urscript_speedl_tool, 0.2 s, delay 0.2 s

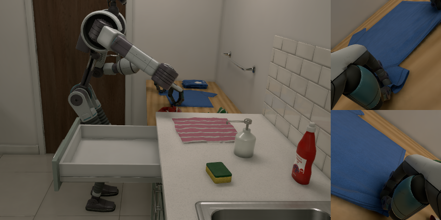R 101 684 2108, -2 100 -1, 100 2 6, 0, tips 22 57 146, 30 70 152, 6 71 151. L -7 682 2399, 0 100 0, -99 0 16, 0, tips 23 -55 148, 30 -73 153, 6 -71 151. Base. Camera 1503, 2 33 94, 100 -5 0

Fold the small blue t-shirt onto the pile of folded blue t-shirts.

speedl(in_tool([0.001, 0.008, 0.003, 0.00, 0.00, 0.00]), a=5) # right
rq_move(255) # right
set_thumb([0.000, 0.002, 0.003]) # right
set_index([0.000, -0.005, 0.002]) # right
set_middle([0.000, 0.000, 0.000]) # right
speedl(in_tool([0.001, -0.008, 0.000, 0.00, 0.00, 0.00]), a=5) # left
rq_move(255) # left
set_thumb([0.000, 0.000, 0.000]) # left
set_index([0.000, 0.000, 0.000]) # left
set_middle([0.000, 0.000, 0.000]) # left
set_base([0.000, 0.000, 0.00])
